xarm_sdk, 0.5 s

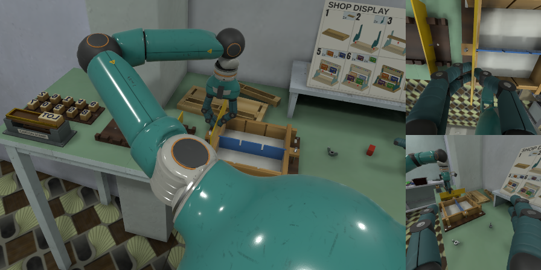R 456 -164 247, 35 93 -7, 94 -35 -1, 126, tips 0 -75 146, 12 74 147, -12 74 147. L 421 298 135, 0 5 -100, 15 -99 -5, 0, tips 0 8 145, 12 -8 147, -12 -8 147. Base. Camera -293 57 691, 72 29 -63, 40 -91 5
right.set_servo_cartesian([455.8, -164.4, 247.2, -173.8, -86.0, 63.2])
right.set_gripper_position(850)
right.move_thumb(0.0, -74.9, 145.6)
right.move_index(11.5, 73.6, 146.7)
right.move_middle(-11.5, 73.6, 146.7)
left.set_servo_cartesian([421.0, 297.7, 135.3, -176.9, -0.2, 8.5])
left.set_gripper_position(0)
left.move_thumb(0.0, 7.7, 145.4)
left.move_index(11.5, -8.0, 146.6)
left.move_middle(-11.5, -7.8, 146.6)
base.move(0.0, 0.0, 0.0)

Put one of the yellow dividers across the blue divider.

right.set_servo_cartesian([455.6, -164.8, 247.5, -174.0, -86.0, 63.5])
left.set_servo_cartesian([431.4, 226.6, 122.6, -177.1, -0.2, 8.5])
left.move_thumb(0.0, -7.5, 137.9)
left.move_index(11.5, 3.9, 141.6)
left.move_middle(-11.5, 4.0, 141.6)
base.move(-0.2, 0.1, 0.0)
